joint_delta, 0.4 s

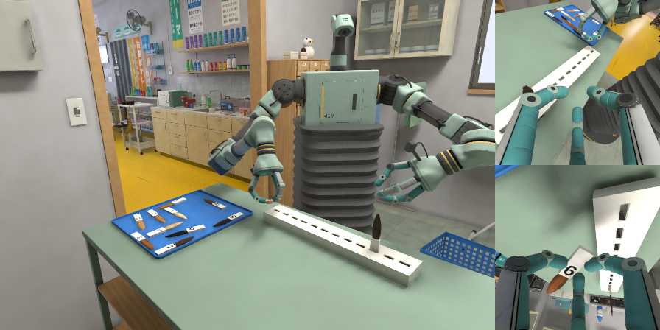R joints 19 44 -14 136 91 -128 -3, 436 -281 98, 47 9 -88, -6 100 8, 23, tips 0 -24 133, 16 11 131, -12 9 131. L joints 65 24 -59 71 145 -100 97, 527 17 166, -30 -77 -56, -76 -16 63, 34, tips 0 25 147, 22 -12 147, -21 -12 146. Torso joints 434. Base. Camera 1304 -315 487, -96 -4 -29, -3 100 -3

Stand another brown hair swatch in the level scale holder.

R579376370504354476117485t500507497i500495499m499493499 L464492516490518531495499t500500500i500500500m500500500 B500500500
